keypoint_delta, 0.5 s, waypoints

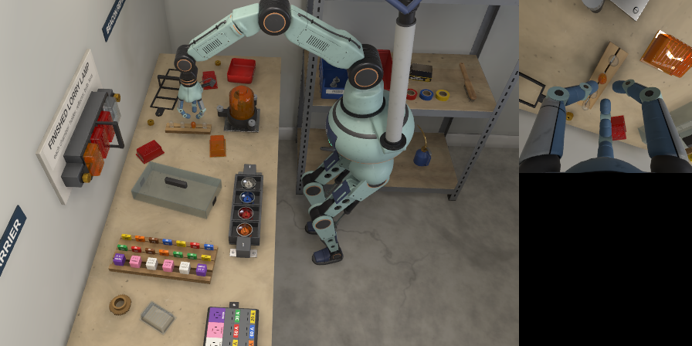R -251 1230 1369, 0 100 1, -5 1 -100, 26, tips 0 -21 147, 18 10 147, -18 11 147. Base. Camera 1323, 0 76 65, 100 0 0

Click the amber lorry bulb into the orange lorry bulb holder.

R495514508498500496498500504t500500499i500500500m501499499 B500500500
